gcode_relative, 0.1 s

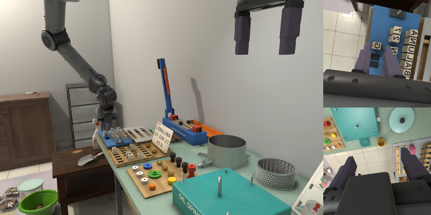R 339 -412 460, 0 0 -100, 0 -100 0, 94. L 196 427 83, 0 50 -87, 100 0 0, 27. Base. Camera -26 -740 455, 41 88 -23, 90 -43 -2

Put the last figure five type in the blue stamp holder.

T2 G91 G1 X-0.3 Y-19.7 Z1.0
